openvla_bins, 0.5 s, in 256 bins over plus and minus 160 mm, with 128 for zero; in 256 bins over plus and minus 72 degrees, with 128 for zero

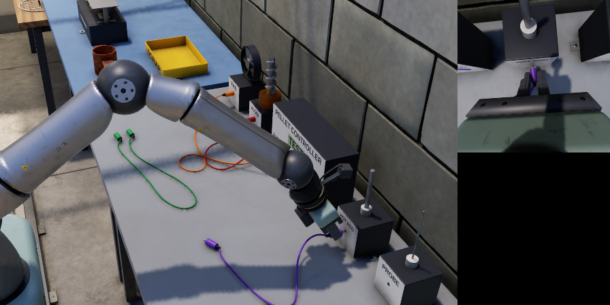R 230 172 1309, 46 62 63, 36 52 -77, 14. Base. Camera 925, 1 -83 -56

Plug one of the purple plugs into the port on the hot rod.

140 125 132 128 128 127 1 128 128 128
